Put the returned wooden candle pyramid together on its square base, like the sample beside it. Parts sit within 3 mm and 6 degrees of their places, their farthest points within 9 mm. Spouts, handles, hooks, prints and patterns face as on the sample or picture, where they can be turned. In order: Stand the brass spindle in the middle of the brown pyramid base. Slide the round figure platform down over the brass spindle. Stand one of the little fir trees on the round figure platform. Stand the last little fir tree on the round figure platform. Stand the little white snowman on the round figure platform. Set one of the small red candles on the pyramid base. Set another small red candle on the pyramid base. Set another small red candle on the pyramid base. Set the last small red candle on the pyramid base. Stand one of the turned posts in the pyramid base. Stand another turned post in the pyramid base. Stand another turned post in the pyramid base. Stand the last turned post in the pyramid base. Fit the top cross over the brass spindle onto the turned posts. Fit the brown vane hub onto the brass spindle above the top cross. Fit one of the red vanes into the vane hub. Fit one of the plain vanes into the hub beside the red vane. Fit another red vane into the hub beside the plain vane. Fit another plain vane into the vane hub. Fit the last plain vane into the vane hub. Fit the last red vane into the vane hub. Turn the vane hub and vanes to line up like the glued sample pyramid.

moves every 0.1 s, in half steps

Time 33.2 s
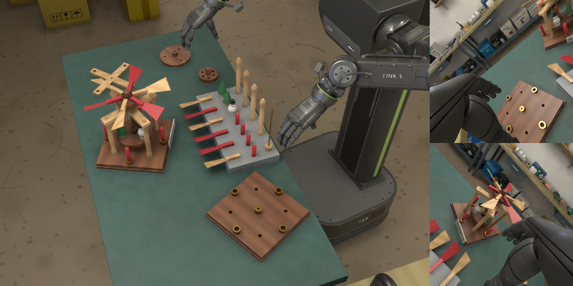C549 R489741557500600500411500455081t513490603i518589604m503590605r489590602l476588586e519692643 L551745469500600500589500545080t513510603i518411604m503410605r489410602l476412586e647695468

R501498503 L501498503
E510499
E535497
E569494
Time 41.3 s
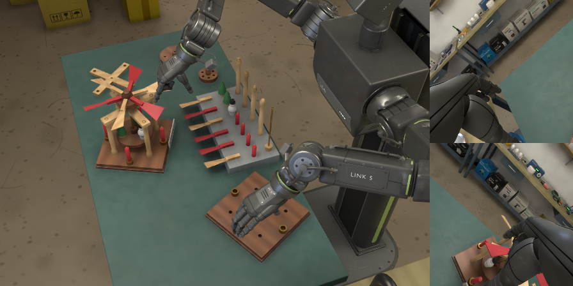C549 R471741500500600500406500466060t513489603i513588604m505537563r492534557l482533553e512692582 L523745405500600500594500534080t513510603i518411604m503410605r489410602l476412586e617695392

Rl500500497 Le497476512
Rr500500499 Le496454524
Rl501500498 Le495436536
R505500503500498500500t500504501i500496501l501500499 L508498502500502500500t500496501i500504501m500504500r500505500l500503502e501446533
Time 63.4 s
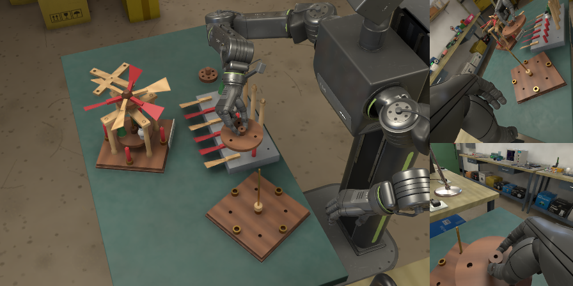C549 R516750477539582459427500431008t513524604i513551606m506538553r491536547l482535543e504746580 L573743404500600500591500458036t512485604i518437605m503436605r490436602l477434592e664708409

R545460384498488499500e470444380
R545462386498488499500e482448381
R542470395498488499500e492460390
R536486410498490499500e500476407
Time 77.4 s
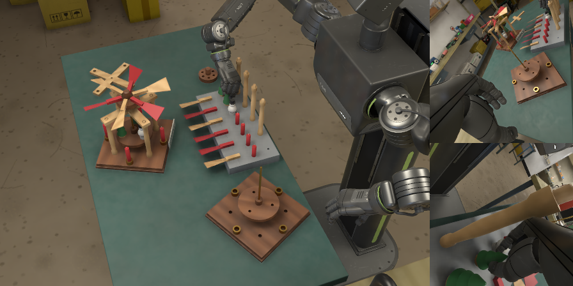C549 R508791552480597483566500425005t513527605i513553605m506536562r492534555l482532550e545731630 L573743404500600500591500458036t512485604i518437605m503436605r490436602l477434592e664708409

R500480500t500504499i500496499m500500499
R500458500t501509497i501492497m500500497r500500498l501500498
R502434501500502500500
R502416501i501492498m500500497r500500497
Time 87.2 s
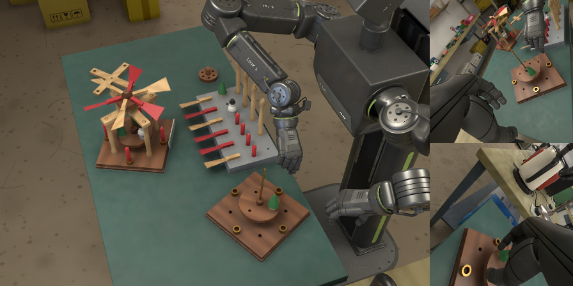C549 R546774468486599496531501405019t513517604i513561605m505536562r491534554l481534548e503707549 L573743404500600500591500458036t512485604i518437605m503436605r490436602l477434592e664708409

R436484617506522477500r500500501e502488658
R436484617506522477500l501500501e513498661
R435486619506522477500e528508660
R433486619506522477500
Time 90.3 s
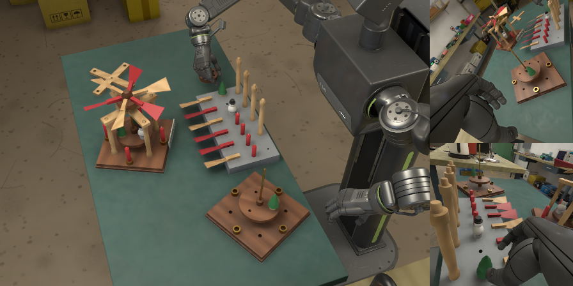C549 R500785565548586484469500405019t513517604i513561605m505536562r492534556l482533550e546730631 L573743405500600500591500458036t512485604i518437605m503436605r490436602l477434592e664708409

hold
hold
R509514498
R516526496t500502500i499499500
R522536494t500504500i499497500
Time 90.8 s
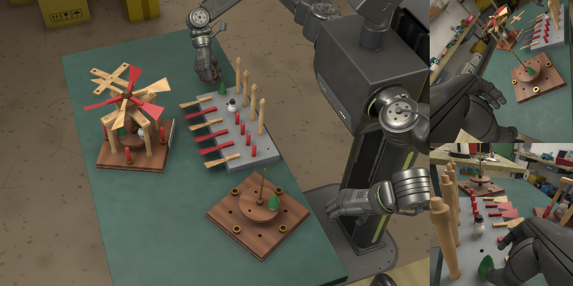C549 R501787564548586484469500405019t513517604i513561605m505536562r492534556l482533550e546731631 L573743405500600500591500458036t512485604i518437605m503436605r490436602l477434592e664708409

R520532493t500504500i500496500
R516522496t500504500i500496500
Rt500503500i500496500
Rt500503500i500496500
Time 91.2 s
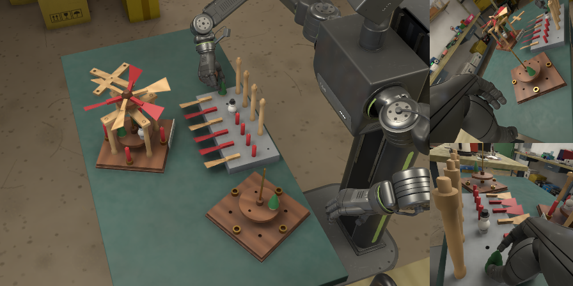C549 R504791563548586484469500405012t513522604i513557605m505536562r492534556l482533550e546731631 L573743405500600500591500458036t512485604i518437605m503436605r490436602l477434592e664708409

Rt500503500i500496500
Rt500503500i500496500
Rt500503500i500496500
Rt500503500i501496500
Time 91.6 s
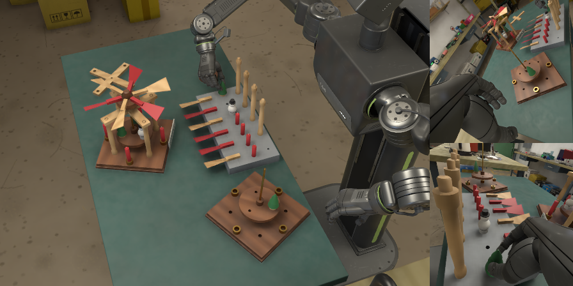C549 R504791563548586484469500405007t513525604i513553605m505536562r492534556l482533550e546731631 L573743405500600500591500458036t512485604i518437605m503436605r490436602l477434592e664708409

R502496501t500504500i501495500
R502480501t500503499i500497499
R499462496t500505498i500495498m500500497r500500498l501500498
R494448478t501506498
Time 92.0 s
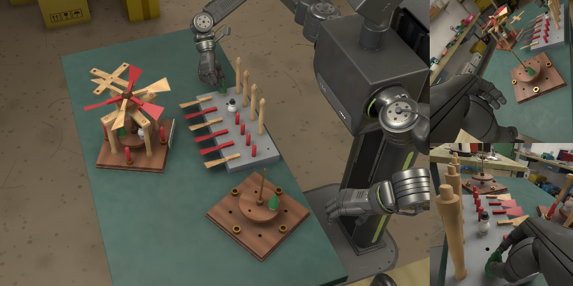C549 R504788563548587484469500405005t513526604i513551605m505537562r492534555l482533550e547731631 L573743405500600500591500458036t512485604i518437605m503436605r490436602l477434592e664708409

R486446453t501508498i501492498r500500497
R477450422m500500497l501500498
R471456399499502502500r500500498
R469460384m500500497r500500498l500500498
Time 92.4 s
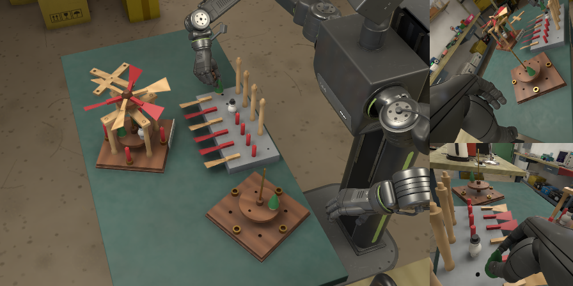C549 R500780552547587485469500405004t513527604i513550605m505537558r492534552l483533547e540729628 L573743405500600500591500458036t512485604i518437605m503436605r490436602l477434592e664708409

R474462379t501509498i502492497m500500497r500500498l500500498
R483466376t501510498i502491497r500500498e419478439
R496472373m500500498r500500498l500501498e420474433
R509480372i501491497m500500498r500500498
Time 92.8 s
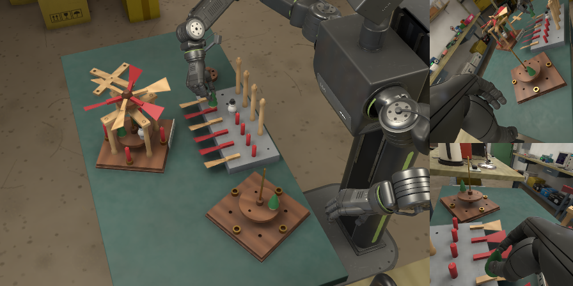C549 R496774530547587484468500405004t513527605i514550605m505537555r492533550l482533545e526726618 L573743404500600500591500458036t512485604i518437605m503436605r490436602l477434592e664707409

R521488373r500501498
R533492374
R539496376m500501499r500501499l500501499e440478420
R541498376498500501500e442476412
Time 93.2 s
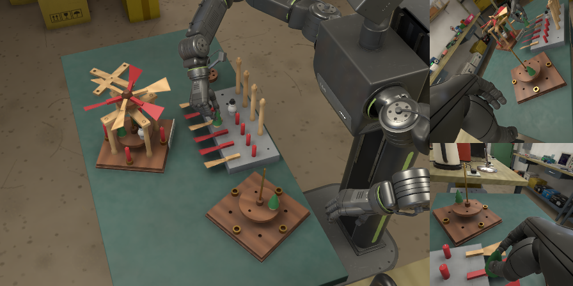C549 R500772508547587484468500405004t513527605i514550605m505537554r492534548l482534544e514723605 L573743404500600500591500458036t512485604i518437605m503436605r490436602l477434592e664707409

R543500377e446472405
R543500377e451470396
R543500377r500501499l500501499
R543498377
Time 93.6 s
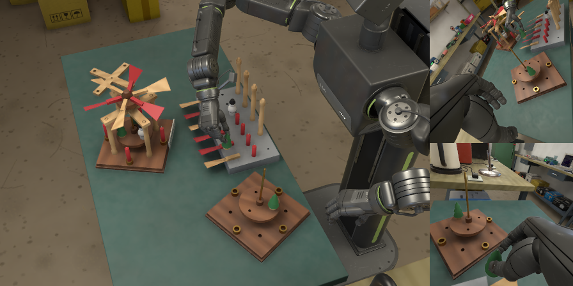C549 R506772489547587484469500405004t513527605i514550605m505538553r492535548l482535543e505717587 L573743404500600500591500458036t512485604i518437605m503436605r490436602l477434592e664708409

R543500377499500502500
R540500378e481468375
R540500378
R540500378498502501500
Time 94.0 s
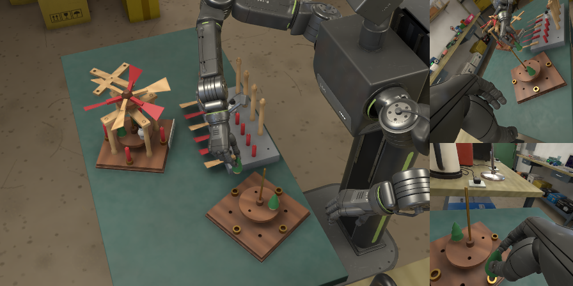C549 R514772465547587485469500405004t513527605i514550605m505538553r492535547l482535543e501713565 L573743404500600500591500458036t512485604i518437605m503436605r490436602l477434592e664708409

R540500380
R536508396
R529518415
R519530445e511508435
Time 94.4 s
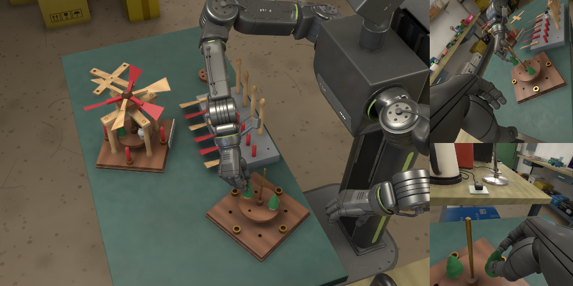C549 R520773448546587485469500405004t513527605i514550605m505538553r492535547l482535543e502712546 L573743404500600500591500458036t512485604i518437605m503436605r490436602l477434592e664708409

R510536472e507512458
R504526493t502510497r499501500
R502514501499500502500
hold
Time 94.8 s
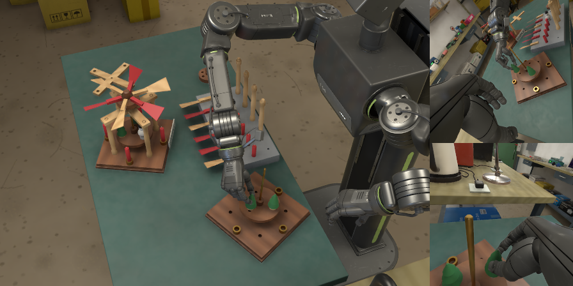C549 R522778442546587484468499405004t513527605i514550605m505538553r491536547l482536543e503714541 L573743404500600500591500458036t512485604i518437605m503436605r490436602l477434592e664708409

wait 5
R501498504
hold
hold
hold
R501502502498500499500
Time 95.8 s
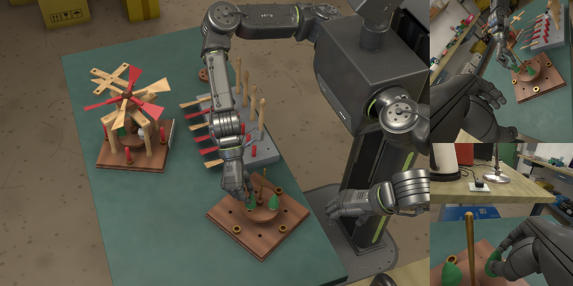C549 R522779442546588484469499405004t514527605i514550605m505538553r491536547l481536542e503713541 L573743404500600500591500458036t512485604i518437605m503436605r490436602l477434592e664708409

R499506504496500499500
R499510504
R499510504
R499510502501500498500
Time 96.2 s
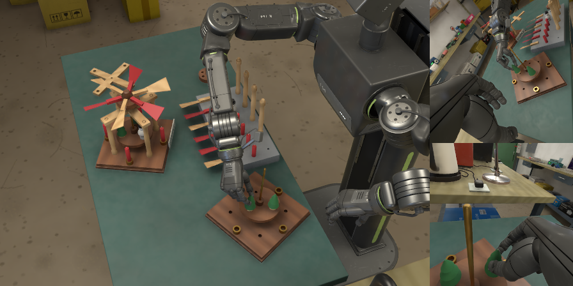C549 R521780442546587483468498405004t514527605i514550605m505538553r491536547l481536542e503715541 L573743404500600500591500458036t512485604i518437605m503436605r490436602l477434592e664708409

R498508501502500494500
R494508498504500493500
R492508498504500491500
R492506498507500489500
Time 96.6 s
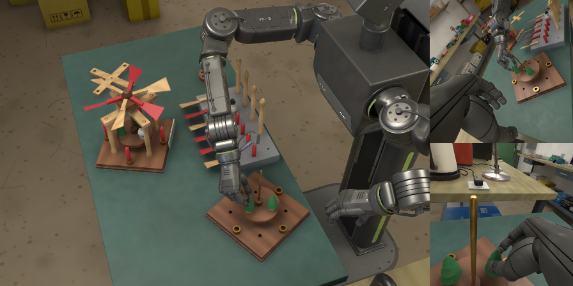C549 R520782442549586485468501405004t514527605i514550605m505538553r491536547l481536542e502720542 L573743404500600500591500458036t512485604i518437605m503436605r490436602l477434592e664708409

R494506498507500489500
hold
hold
hold
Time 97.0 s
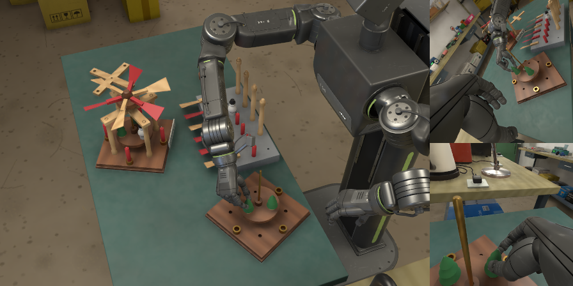C549 R520782441553584487469506405004t514527605i514550605m505538553r491536547l481536542e502723541 L573743404500600500591500458036t512485604i518437605m503436605r490436602l477434592e664708409

hold
hold
R501504504498500499500t502516495i502485495l500499501
R501510504496500501500t503524490i504478490
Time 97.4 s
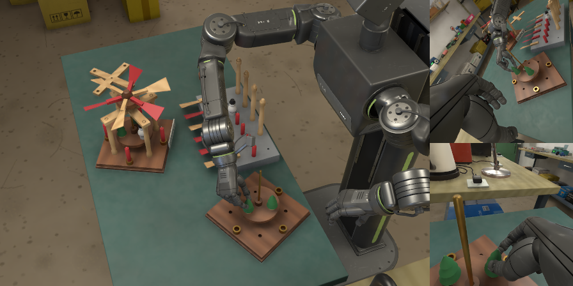C549 R520783442553584487469505405004t514528605i513550605m505538553r491536547l481535543e502723541 L573743404500600500591500458036t512485604i518437605m503436605r490436602l477434592e664708409

R503514505t502525489i504476489
R503514503t502525489i505475489
R503510503i505475488
R501508502l501501499
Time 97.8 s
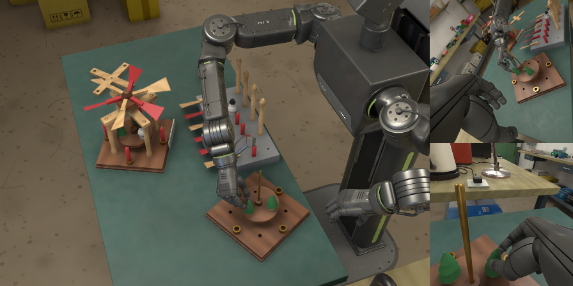C549 R520784442553583485469503405003t515529604i513550605m505538553r491536547l481535543e502725542 L573743404500600500591500458036t512485604i518437605m503436605r490436602l477434592e664708409

R501508502
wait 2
R501504502
R499500502t500519492i503481492
R499498502t500507498i501493498
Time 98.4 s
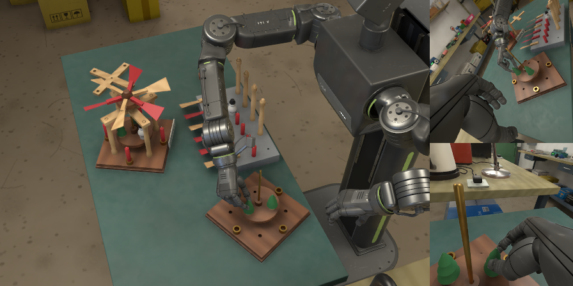C549 R520784442553583485469503405003t515528604i516550606m505538553r491536547l482536542e502725542 L573743404500600500591500458036t512485604i518437605m503436605r490436602l477434592e664708409

Rt500499500i498500500
Rt500499500i494501499
R499496504t500498500i498501499
R490482508t500498500i499502500
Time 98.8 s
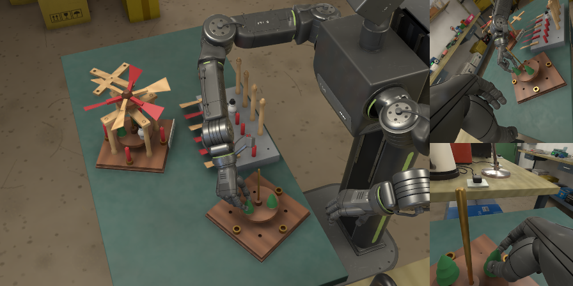C549 R519784442553584486469504405007t515526605i513552605m505538553r491536547l482536542e501725542 L573743404500600500591500458036t512485604i518437605m503436605r490436602l477434592e664708409

R479466515t500498500i499502500
R467460539499498502500t499494500i499506500m500499503r500498502l500499503
R461468568500496506500t499495500m500498504r500499503e490484561
R458482596502494509500t499496500m500499506r500498505l501498505e490488586
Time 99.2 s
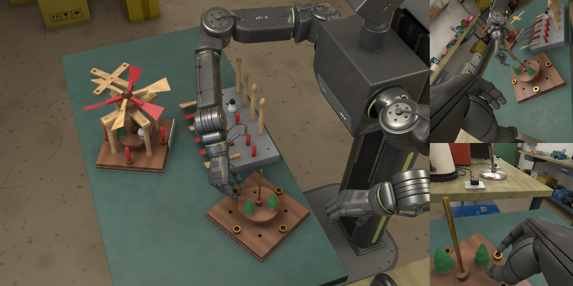C549 R513778449551585487470503405014t514520605i512557605m505536556r491535550l481534545e500723548 L573743404500600500591500458036t512485604i518437605m503436605r490436602l477434592e664708409

R458490613501492511500t499499500r500500504l500499502e493494597
R458496619501490511500m500500504r500500502l501498503e498502603
R458498621501488511500t499500500m500501503r500500502e504508609
R460498622503488511500m500500502l501499502e511506606
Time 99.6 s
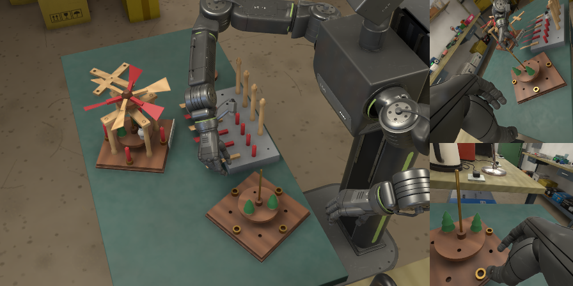C549 R506778469546588489475502403015t513520605i512559605m505536561r491534553l482532548e500722566 L573743404500600500591500458036t512485604i518437605m503436605r490436602l477434592e664708409

R463498625503490511500m500500502r500500502e517508606
R471498627503490511500e525506608
R480500629501490511500r500500501l500501501e533506610
R492502630501488511500e541506610
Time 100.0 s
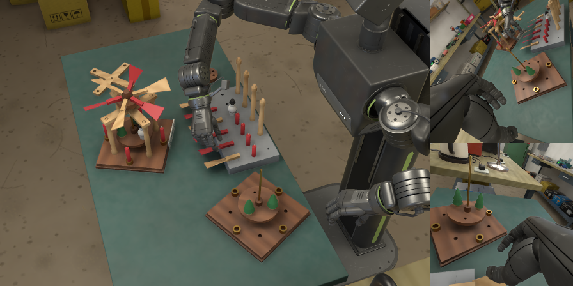C549 R500778491540591493480501402015t513520605i512559605m506536562r491534555l482533550e504723585 L573743404500600500591500458036t512485604i518437605m503436605r490436602l477434592e664708409

R505502630501488513500e549506606
R518502629503488513500r500499501e557506604
R526502627501490511500e567508605
R530504628501490511500
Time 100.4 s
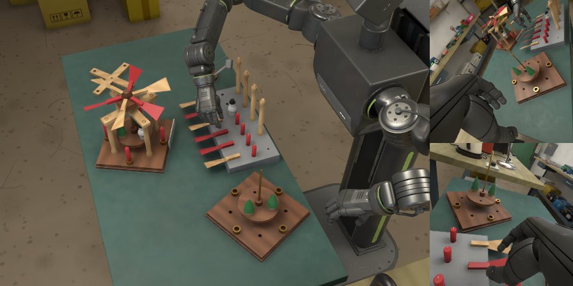C549 R503778513534594495486500401015t513520605i512559605m506536562r491534556l482533550e513724605 L573743404500600500591500458036t512485604i518437605m503436605r490436602l477434592e664708409

R533502627501490511500
R531504624501488511500
R531502618502490509500
R526502598502492507500
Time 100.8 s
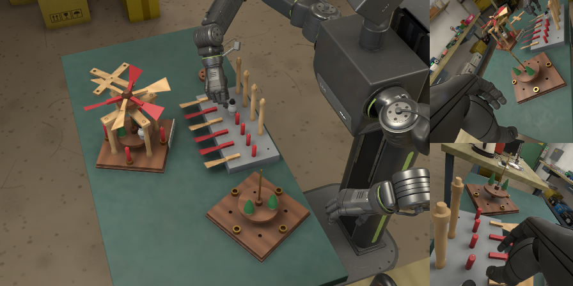C549 R508779534528596497491499400015t513520605i512559605m506536562r491534556l482533550e529727621 L573743405500600500591500458036t512485604i518437605m503436605r490436602l477434592e664708409

R520502574502494507500
R512502542
hold
hold
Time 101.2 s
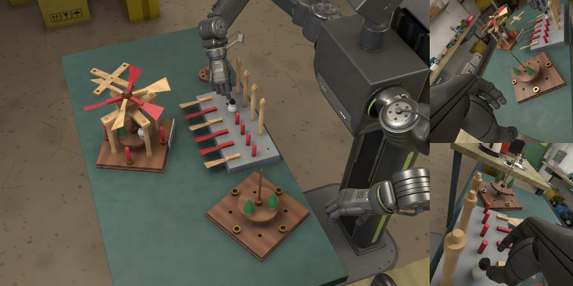C549 R510779541525597498494500400015t513520605i512559605m506536562r491534556l482533550e538729627 L573743405500600500591500458036t512485604i518437605m503436605r490436602l477434592e664708409

hold
hold
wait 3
R502500499
hold
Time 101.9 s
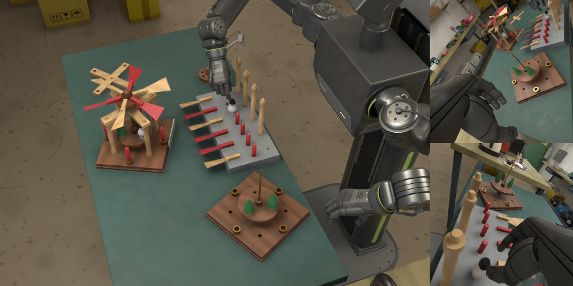C549 R510779541526597498494500400015t513520605i512559605m506536562r491534556l482533550e538729627 L573743404500600500591500458036t512485604i518437605m503436605r490436602l477434592e664708409

hold
hold
R506514502
R510528501500498500500t500503500i500497500
R514538502t500506500i500495500
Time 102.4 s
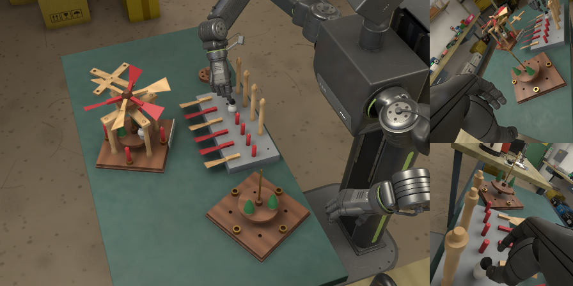C549 R510781541526597498494500400014t513520605i512558605m506536562r491534556l482533550e538729627 L573743404500600500591500458036t512485604i518437605m503436605r490436602l477434592e664708409

R512536501i500495500
R508526500t500505500i501494500
Rt500505500i501494500
Rt500505500i501495500
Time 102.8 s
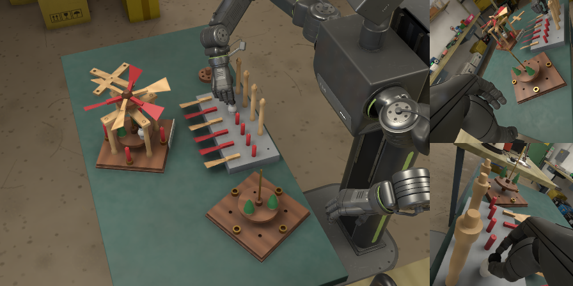C549 R512786541526597499495500400004t513527605i513551606m506536562r491534556l482533550e537730627 L573743404500600500591500458036t512485604i518437605m503436605r490436602l477434592e664708409

Rt500505500i501494500
Rt500504499i500496499
Rt500508497i501491497m500500498r500500498l500500498
Rt500510496i501491496m500500497
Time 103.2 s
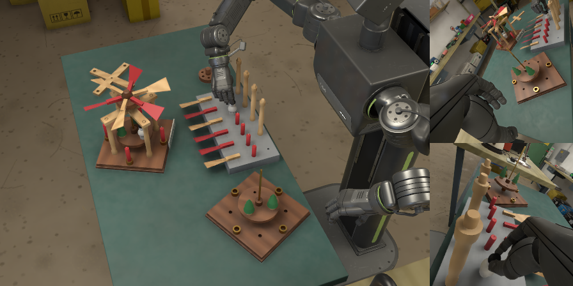C549 R512786541526597499495500400002t513528605i513550606m506536562r491533555l482533550e537730627 L573743404500600500591500458036t512485604i518437605m503436605r490436602l477434592e664708409

R501496502t501512496i502489496r500500497l501500498
R501480502m500500497l501501498
R501462498m500500497r500500498
R493448480500504500500r500500498l500500498
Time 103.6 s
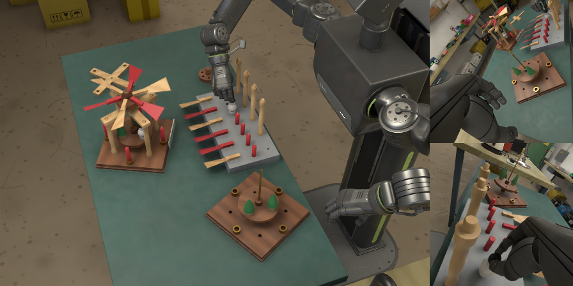C549 R512784541526597499494500400002t512528604i514549605m506536558r491534552l482534547e538729627 L573743404500600500591500458036t512485604i518437605m503436605r490436602l477434592e664708409

R482442458500508500500m500500497r500500498l500500498
R468444432500514500500t501509497i501491497r500500498e444476460
R459448411500518500500t501507498i500493498m500500498r500501498l500501498e427466446
R464452393500522500500t501506499i500494499m500501499l500501499e419462431
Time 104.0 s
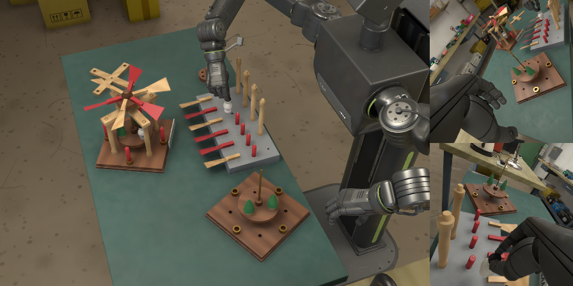C549 R507774531526597497488500401002t512528604i513549606m506536555r492534550l482534545e529726621 L573743405500600500591500458036t512485604i518437605m503436605r490436602l477434592e664708409

R475458384500522500500t501507498i501493498m500501500
R497468379500524500500t501508498i501491497r500501500
R516478378499522502500t502509498
R534488379498522501500t502510497i502490497m500500499r500501499
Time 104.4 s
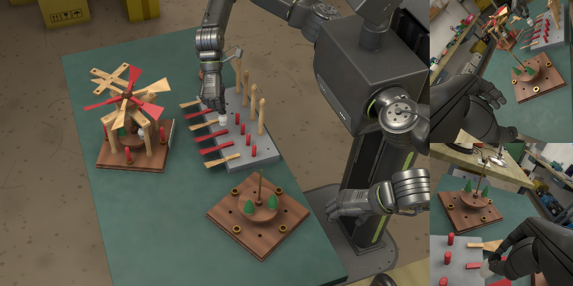C549 R504768510525597495474502403003t513528605i513549606m506537555r492535549l482535544e516719607 L573743404500600500591500458036t512485604i518437605m503436605r490436602l477434592e664708409

R544494381498522501500t502512497i502489497l500500499e444458400
R552498383498522499500t501511497m500500498r500501498
R553500384498522499500
R554500382498520501500i501489496
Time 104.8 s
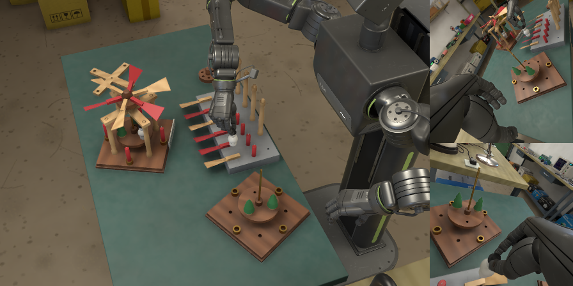C549 R512767490524597492462502407002t513529605i514549606m506537554r492536548l482535543e507712589 L573743404500600500591500458036t512485604i518437605m503436605r490436602l477434592e664707409

R554500382498520501500
R554500382498522501500
R551500385500522500500e487486362
R545508400498520499500
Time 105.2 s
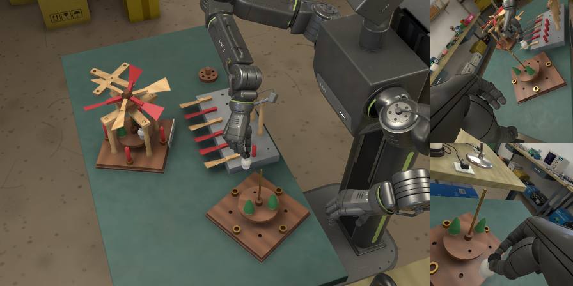C549 R521768469523597489451502413002t513528605i513549606m506537553r492536547l482535543e502710565 L573743404500600500591500458036t512485604i518437605m503436605r490436602l477434592e664708409

R537518421498516499500
R526530449
R513536474
R506526491t501510497i501491497
